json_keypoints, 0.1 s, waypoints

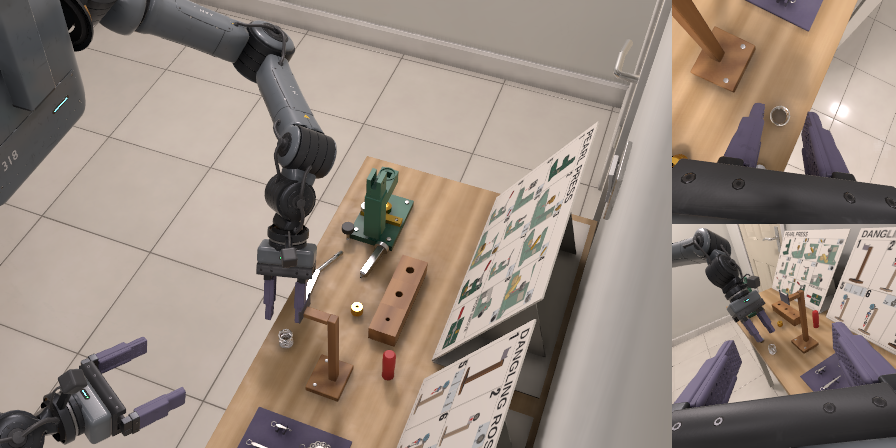R 410 -244 1057, 49 85 -21, 86 -50 0, 94. L 473 30 877, 13 -51 -85, -97 -25 0, 40. Base. Camera 887 -755 2114, -25 61 -75, 93 37 0
{"right": {"points": [350.8, -345.6, 1082.4, 360.4, -215.6, 1057.2, 459.0, -272.8, 1057.1]}, "left": {"points": [457.4, 91.5, 978.9, 444.1, 22.8, 876.9, 502.4, 37.7, 877.0]}, "base": [0.0, 0.0, 0.000]}

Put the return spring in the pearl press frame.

{"right": {"points": [350.9, -345.8, 1082.1, 360.5, -215.7, 1056.9, 459.1, -273.0, 1056.8]}, "left": {"points": [460.8, 83.3, 946.9, 447.4, 14.5, 845.0, 505.8, 29.4, 845.0]}, "base": [0.3, -0.2, 0.000]}
